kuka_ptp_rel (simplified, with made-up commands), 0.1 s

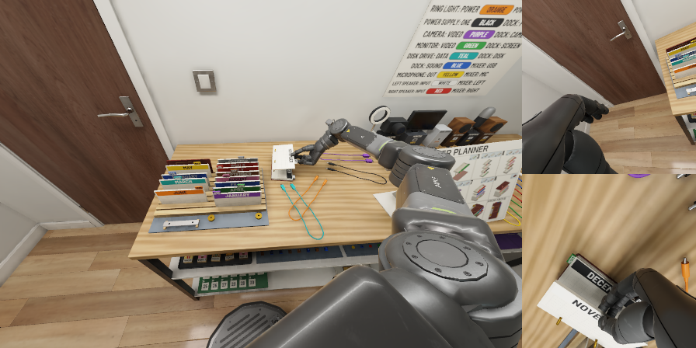R joints 61 67 -70 55 -55 67 -84, 531 -480 80, 53 81 -24, -12 -21 -97, 0, tips 15 41 124, 24 55 125, 7 54 125, -10 42 56, -22 42 51. L joints 32 119 20 117 121 -86 33, 272 340 477, 0 0 -100, -100 0 0, 96, tips 15 12 123, 21 -106 124, 4 -106 125, -13 -107 122, -28 -104 102. Torso joints 307. Base. Head -30 44. Camera 76 -42 580, 60 -36 -71, -50 -87 1

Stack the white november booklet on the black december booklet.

; hold
